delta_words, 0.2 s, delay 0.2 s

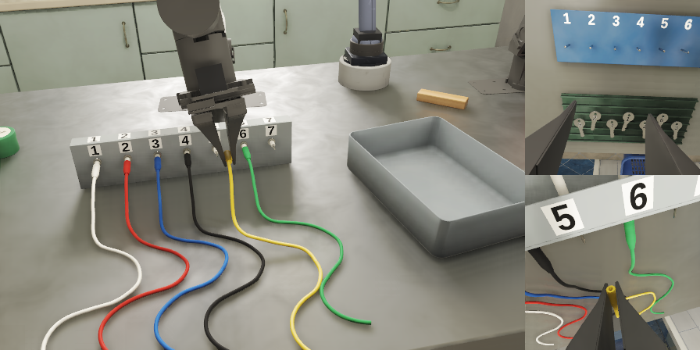R -52 310 541, 19 93 -32, 97 -13 19, 8. L 514 263 568, 1 100 -3, 100 -1 3, 75. Camera 1225, -1 53 85, 100 3 0

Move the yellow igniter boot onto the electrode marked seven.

R right 62 down 1 away 9 tipaway 5 ccw 1 close 8 L right 0
